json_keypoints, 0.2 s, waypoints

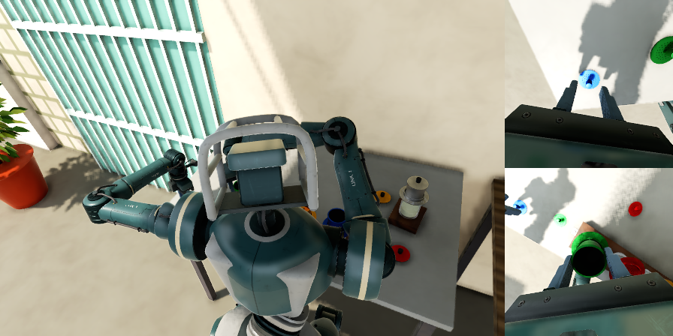R 313 192 186, 14 10 -99, 58 -81 0, 57. L 325 462 44, -7 5 -100, -53 -85 0, 41. Base. Camera -374 -168 964, 68 30 -67, 30 -95 -13
{"right": {"points": [296.1, 180.9, 304.6, 290.2, 223.6, 186.3, 335.0, 161.4, 186.4]}, "left": {"points": [334.4, 456.5, 163.4, 309.2, 436.2, 43.8, 341.6, 488.5, 43.9]}, "base": [0.0, 0.0, 0.000]}

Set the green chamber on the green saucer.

{"right": {"points": [295.9, 180.9, 294.6, 291.6, 221.2, 176.3, 333.0, 163.8, 176.4]}, "left": {"points": [333.9, 457.4, 152.2, 313.0, 444.0, 32.7, 336.8, 482.3, 32.7]}}
